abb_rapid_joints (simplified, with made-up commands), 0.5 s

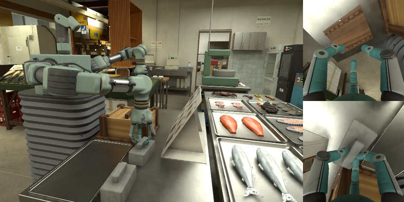R joints 91 38 -98 92 -121 99 30, 537 -215 74, 0 -1 -100, -99 11 0, 15, tips 0 -21 145, 6 11 141, -7 11 141. L joints 125 64 -111 125 -108 110 -68, 373 313 221, 0 0 -100, -1 -100 0, 45, tips 0 30 147, 26 -15 147, -26 -15 146. Torso joints 326. Base. Camera 743 -902 427, -23 94 -24, 97 24 1
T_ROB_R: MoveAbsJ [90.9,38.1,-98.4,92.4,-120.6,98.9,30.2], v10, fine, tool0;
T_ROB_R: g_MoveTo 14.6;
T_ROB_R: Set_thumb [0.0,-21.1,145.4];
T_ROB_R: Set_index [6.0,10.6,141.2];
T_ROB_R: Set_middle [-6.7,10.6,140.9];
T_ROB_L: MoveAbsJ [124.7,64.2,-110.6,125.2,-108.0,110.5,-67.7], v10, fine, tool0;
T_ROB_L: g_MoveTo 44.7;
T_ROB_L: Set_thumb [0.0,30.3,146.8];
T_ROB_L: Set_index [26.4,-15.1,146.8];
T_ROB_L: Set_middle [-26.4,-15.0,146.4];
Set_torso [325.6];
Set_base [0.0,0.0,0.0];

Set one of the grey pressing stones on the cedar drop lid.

T_ROB_R: MoveAbsJ [94.6,38.6,-97.9,93.2,-118.9,101.8,28.4], v30, fine, tool0;
T_ROB_R: g_MoveTo 0.0;
T_ROB_R: Set_thumb [0.0,6.0,130.4];
T_ROB_R: Set_index [-2.9,-11.9,130.1];
T_ROB_R: Set_middle [3.3,-11.9,129.9];
T_ROB_L: MoveAbsJ [124.8,64.4,-110.5,125.4,-108.1,110.6,-67.6], v10, fine, tool0;
T_ROB_L: g_MoveTo 44.8;
T_ROB_L: Set_thumb [0.0,30.4,146.8];
T_ROB_L: Set_index [26.5,-15.0,146.7];
T_ROB_L: Set_middle [-26.5,-15.0,146.3];
Set_base [-0.1,0.0,0.0];
